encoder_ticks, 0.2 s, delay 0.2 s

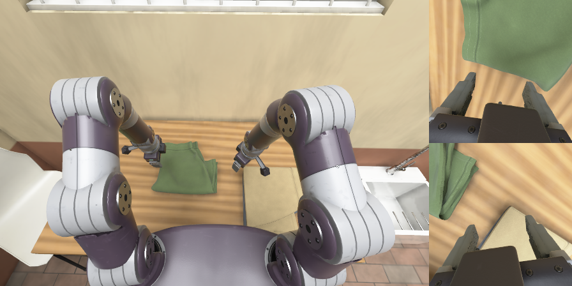R joints -12 11 38 108 -1 8 -30, 423 -113 945, 25 5 -97, 67 -73 14, 80. L joints 8 22 26 111 0 3 -96, 454 244 936, 30 4 -95, -95 -4 -30, 80. Torso joints 740. Base. Camera 17 1 1608, 60 1 -80, 1 -100 0
1912,2174,2482,3272,2034,2142,1704,80,2138,2298,2346,3310,2052,2087,958,80,740,0,0,2048

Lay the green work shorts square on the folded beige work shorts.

1799,2181,2517,3292,2017,2061,1643,80,2150,2265,2398,3397,2042,1958,942,80,744,0,0,2048
